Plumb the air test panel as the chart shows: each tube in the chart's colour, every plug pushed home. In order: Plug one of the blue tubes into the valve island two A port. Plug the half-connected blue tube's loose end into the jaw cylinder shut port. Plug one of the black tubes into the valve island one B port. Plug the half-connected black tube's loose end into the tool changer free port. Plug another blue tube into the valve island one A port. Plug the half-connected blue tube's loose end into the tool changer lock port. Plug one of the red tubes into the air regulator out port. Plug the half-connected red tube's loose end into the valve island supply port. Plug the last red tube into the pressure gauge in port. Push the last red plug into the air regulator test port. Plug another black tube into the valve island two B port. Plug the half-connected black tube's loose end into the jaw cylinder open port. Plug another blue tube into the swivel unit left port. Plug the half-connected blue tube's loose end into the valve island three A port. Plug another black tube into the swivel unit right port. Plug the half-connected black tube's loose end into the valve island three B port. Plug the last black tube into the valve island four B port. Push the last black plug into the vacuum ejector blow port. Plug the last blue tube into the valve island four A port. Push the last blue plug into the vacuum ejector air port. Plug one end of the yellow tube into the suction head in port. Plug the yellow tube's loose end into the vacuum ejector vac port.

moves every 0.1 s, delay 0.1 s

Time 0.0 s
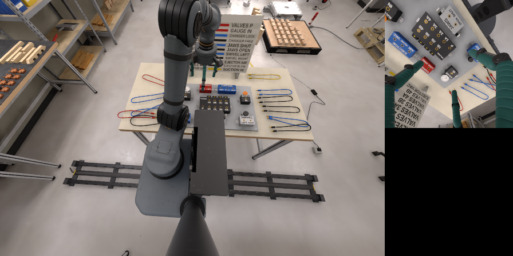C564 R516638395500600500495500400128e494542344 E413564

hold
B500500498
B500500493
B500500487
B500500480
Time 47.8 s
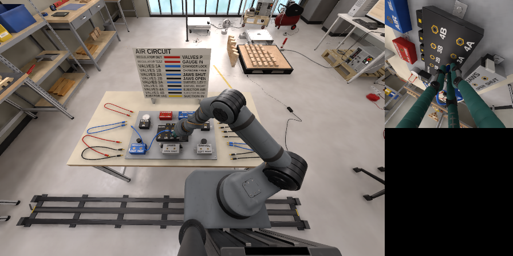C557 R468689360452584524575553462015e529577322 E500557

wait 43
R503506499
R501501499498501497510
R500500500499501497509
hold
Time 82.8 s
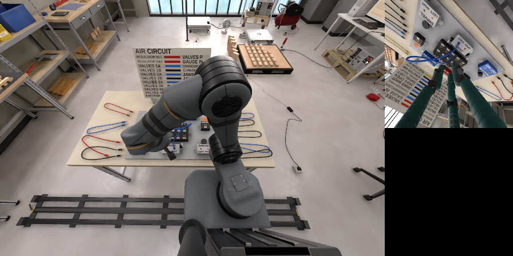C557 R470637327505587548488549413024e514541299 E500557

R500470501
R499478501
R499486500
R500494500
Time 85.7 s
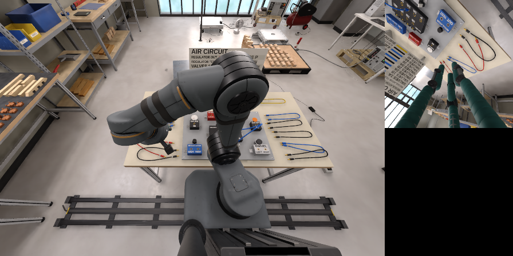C557 R470625327506587549488549414024e522539299 E500557

B500507500
hold
hold
hold
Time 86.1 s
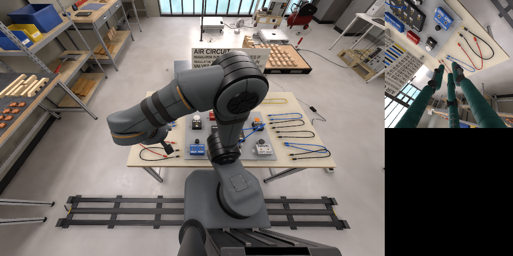C557 R470625327506587549488549414024e520539299 E500557

hold
hold
hold
hold
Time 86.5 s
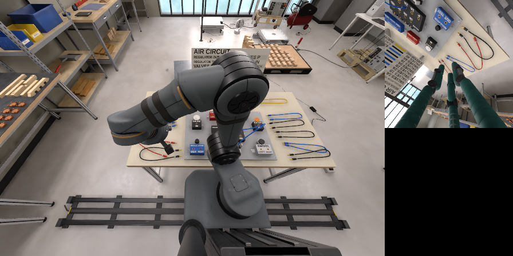C557 R470625327506587549488549414024e520539300 E500557

R500501500499498499500
R500502500498496498500
R501503500497493497500
R502504500495490495500
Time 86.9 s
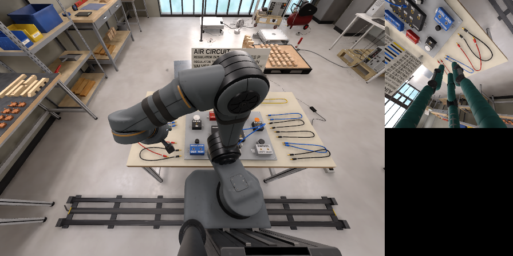C557 R470625327505588548492548413024e520539300 E500557

R503505500494488494500
R502506501493486493500
R502506501492485493500
R502506501492485493500
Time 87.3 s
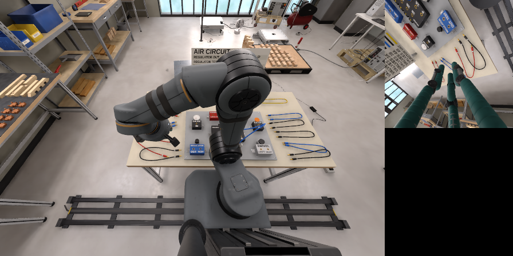C557 R471628328506591540514539409024e522539301 E500557

R503506501492485493500
R503506501493485492500
R502506501493485492500
R501506500492485493500
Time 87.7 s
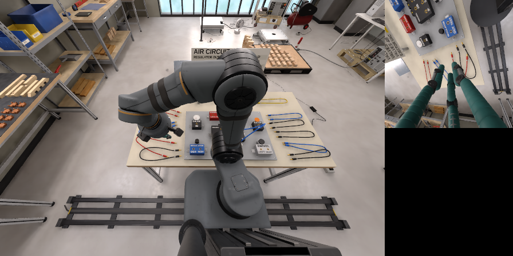C557 R472630328508595531539526411024e521539302 E500557

R501506501492485493500
R502506501493485493500
R502507501493485493500
R502506501493485493500
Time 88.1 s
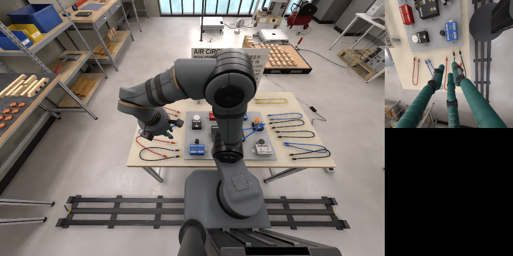C557 R473633328513597522560511421024e518540304 E500557

R502506501492485492500
R501506501492485492500
R501507501493485493500
R501507502493484493500
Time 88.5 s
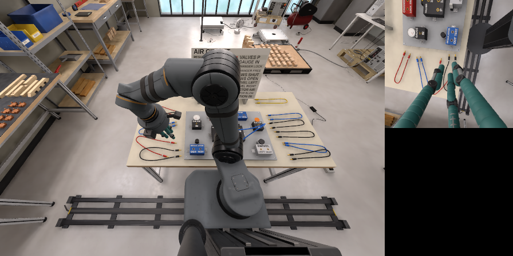C557 R473636329520597515577494436024e513542307 E500557

R502507501493484493500
R501507501493485493500
R501506501493486492500
R501506502493485492500
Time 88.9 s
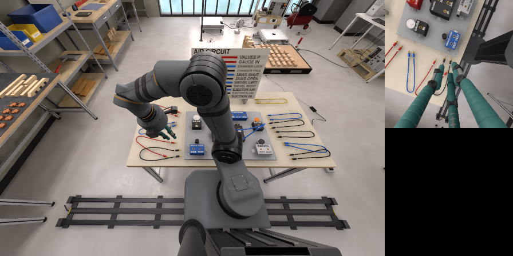C557 R474639329528596510588479457024e507544309 E500557

R500507501493485493500
R501507501492485493500
R501507501492485493500
R501507501493485493500
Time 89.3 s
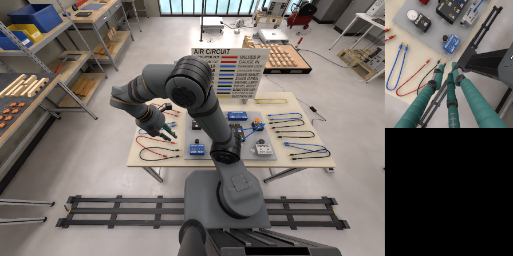C557 R474642330538592506592463484024e497548312 E500557

R500510501494486493500
R500513501494487493500
R500521501495490495500
R500529501497493497500
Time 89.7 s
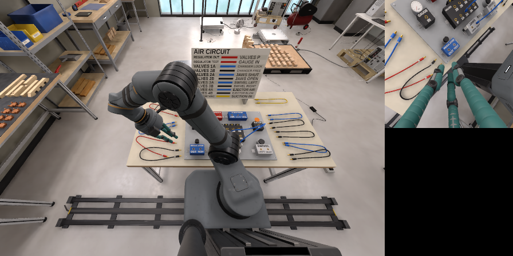C557 R474648330546589505589454506024e489552313 E500557

R501538500498496499500
R500544500
R500547500
R499547500
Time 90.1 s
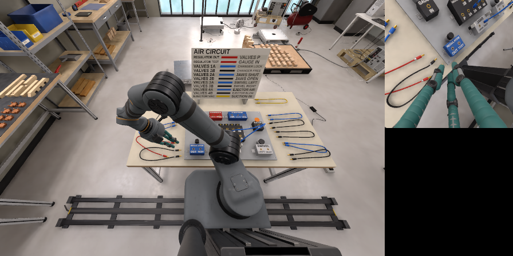C557 R475664330547588505587452510024e483558315 E500557

R500543500
R500539500500500501500
R500533500
R499525500
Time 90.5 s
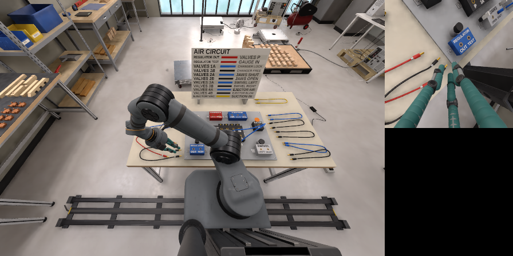C557 R475683330548588505587452509024e475570318 E500557

R499517500
R500510500
R500504500
hold
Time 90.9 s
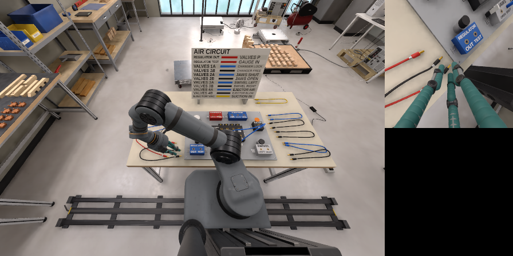C557 R475690330547588505587452510024e471575318 E500557

hold
R500502503
R499504506500501499500
R498507510500502499500
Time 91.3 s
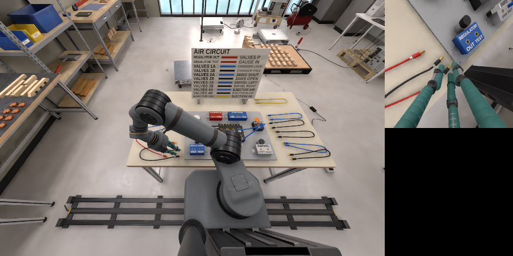C557 R474690331547588505588453509024e471576319 E500557

R497510513501502498500
R497513513501502498500
R497514511500502499500
R498515508
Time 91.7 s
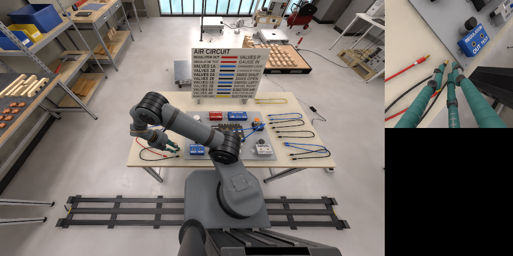C557 R473695336550587504586450506024e469581323 E500557

R499514504
R499512501
R500510500
R500507500
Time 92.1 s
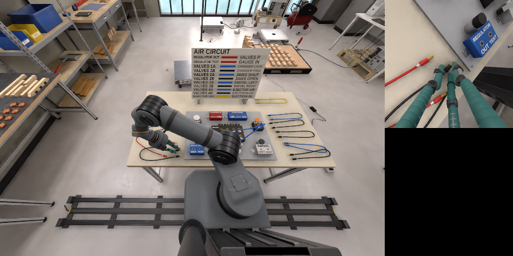C557 R473701338550587504586450506024e467587325 E500557

R500504501500500500500
hold
hold
R500501500500500500476
hold
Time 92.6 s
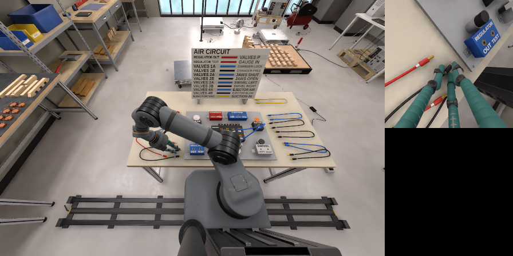C557 R473702338550587504586450506024e466588325 E500557

hold
hold
hold
hold
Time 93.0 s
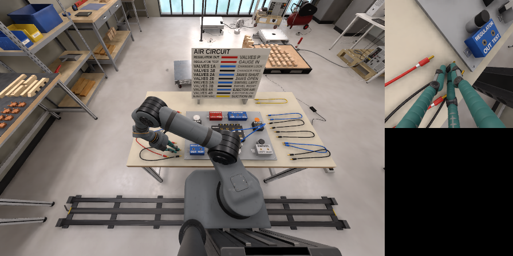C557 R473702338550586504586450506016e466589325 E500557

hold
hold
hold
R500497500
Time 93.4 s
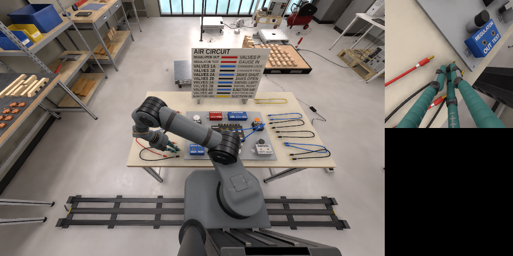C557 R473702338550586504586450506015e466589325 E500557

R500493500
R500486500
R500480500
R501477500
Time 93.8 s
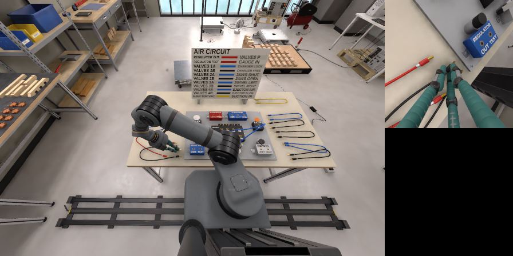C557 R473699338550587504586450506015e467586325 E500557

R500478500
R500483500
R500489500
R500494500
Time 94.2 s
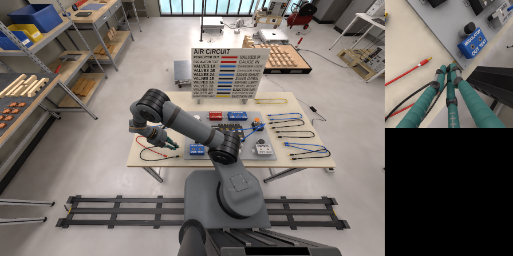C557 R473690338550587504587450506015e470579324 E500557

hold
hold
hold
hold
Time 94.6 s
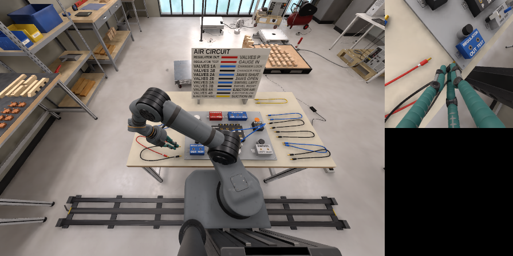C557 R473688338550586504586450506015e470578324 E500557

hold
R500495500
R500489500
R500480500
R500473500
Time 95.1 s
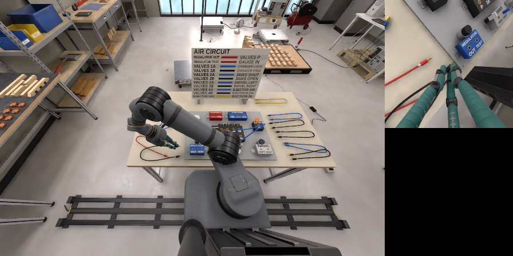C557 R473686338550587504586450506015e471576323 E500557

R500465499
R500459500
R500457500
R501457499
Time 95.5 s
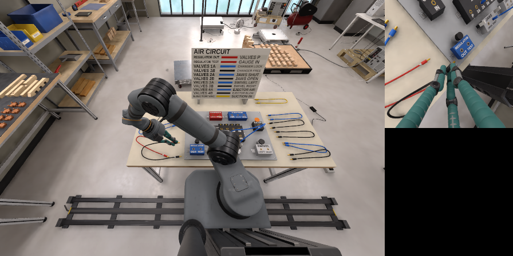C557 R473671338549587504587451506015e476566321 E500557

R500457500
R500456500
R500457500
R500457500
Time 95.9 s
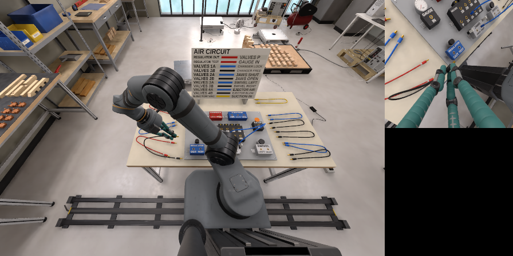C557 R473652338549587504587451506015e483557318 E500557

R500457500
R500458499
R500463499
R500469500
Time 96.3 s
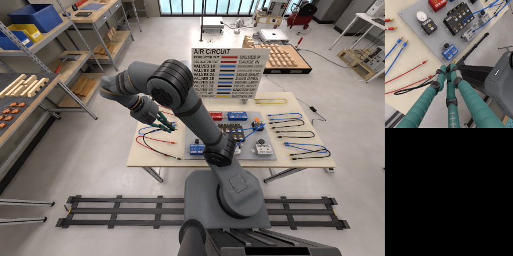C557 R473633338549587503587451506015e489550315 E500557

R499478500
R499486500
R500494500
hold
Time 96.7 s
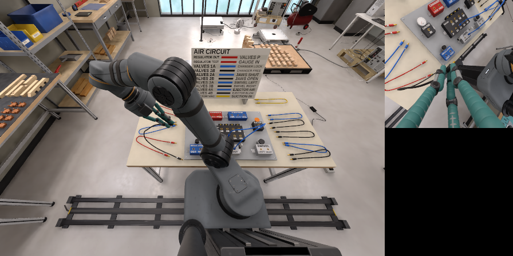C557 R473623338550587503587450506015e490549313 E500557

R500500500
hold
hold
hold
hold
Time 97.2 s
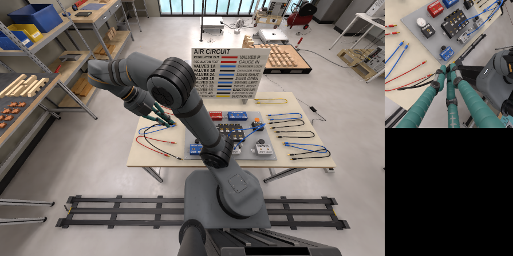C557 R473622338550586504586450506015e489549313 E500557

B500496500
B500489500
B500481500
B500474500
B499467500
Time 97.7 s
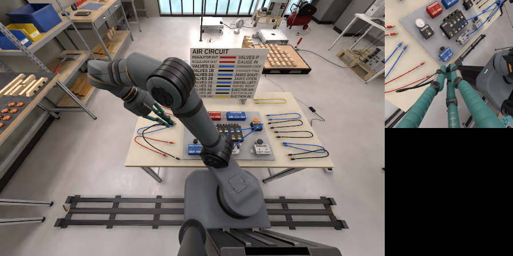C557 R473623338551586504586449506015e490549313 E500557

B499461500
B500455500
B500449501
B500444501
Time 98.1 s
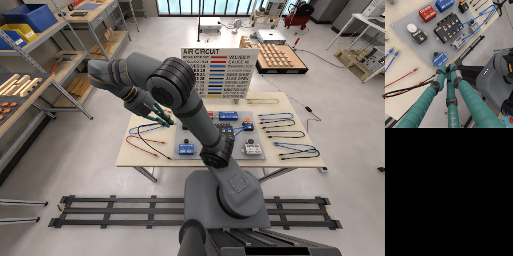C557 R473622338550586504586450506015e490549313 E500557

B500440500
B499436500
B499433500
B500431501
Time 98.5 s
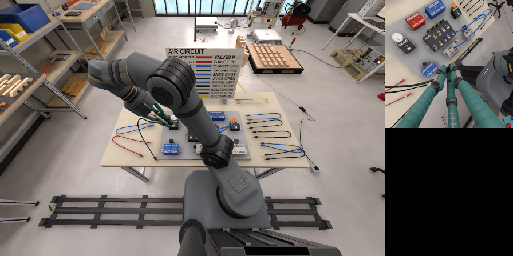C557 R473623338550586503586450506015e490549313 E500557

B499429501
B499429500
B500429500
B499430500
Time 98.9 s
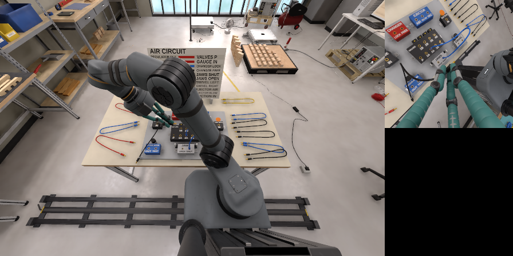C557 R473622338550586503586450506015e489549313 E500557

B499431500
B500433501
B499437501
B499442500
